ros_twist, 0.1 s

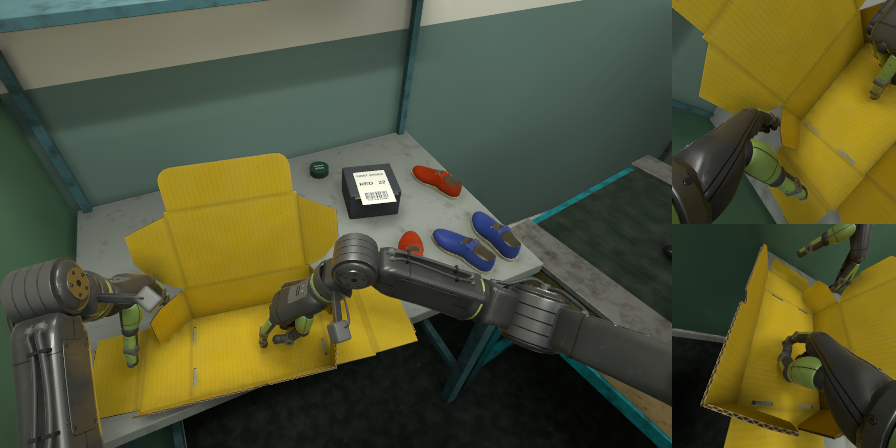R 493 92 15, -4 -4 -100, 51 86 -5, 0, tips 33 78 95, 28 106 122, 6 40 64, -10 38 59, -22 37 55. L 584 312 81, -12 7 -99, -85 50 14, 96, tips 15 12 123, 19 -104 124, 3 -106 125, -13 -107 122, -28 -104 102. Base. Camera 150 196 657, 63 -33 -71, -46 -89 1

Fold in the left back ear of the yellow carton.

right_twist: {linear: {x: 0.002, y: -0.004, z: -0.001}, angular: {x: 0.00, y: 0.00, z: 0.00}}
right_gripper: {position: 0.000}
right_thumb: {thumb_x: 0.000, thumb_y: 0.000, thumb_z: 0.000}
right_index: {index_x: 0.000, index_y: 0.000, index_z: 0.000}
right_middle: {middle_x: 0.000, middle_y: 0.000, middle_z: 0.000}
right_ring: {ring_x: 0.000, ring_y: 0.000, ring_z: 0.000}
right_little: {little_x: 0.000, little_y: 0.000, little_z: 0.000}
left_twist: {linear: {x: -0.013, y: -0.099, z: -0.008}, angular: {x: -0.11, y: -0.17, z: 0.09}}
left_gripper: {position: 0.096}
left_thumb: {thumb_x: 0.000, thumb_y: 0.000, thumb_z: 0.000}
left_index: {index_x: 0.010, index_y: -0.012, index_z: -0.005}
left_middle: {middle_x: 0.000, middle_y: 0.000, middle_z: 0.000}
left_ring: {ring_x: 0.000, ring_y: 0.000, ring_z: 0.000}
left_little: {little_x: 0.000, little_y: 0.000, little_z: 0.000}
cmd_vel: {linear: {x: 0.000, y: 0.000}, angular: {z: 0.00}}
